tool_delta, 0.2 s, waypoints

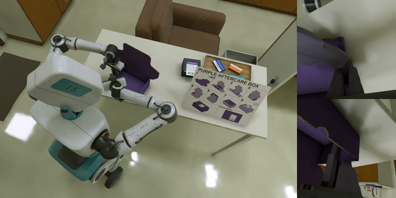R -184 1074 688, -24 60 76, -95 1 -31, 0. L -165 1143 732, 0 100 0, -85 0 53, 9. Base. Camera 1165, 4 90 44, 100 -5 0

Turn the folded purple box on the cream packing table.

R513499510500503501501 L500500507499500500497 B500500500
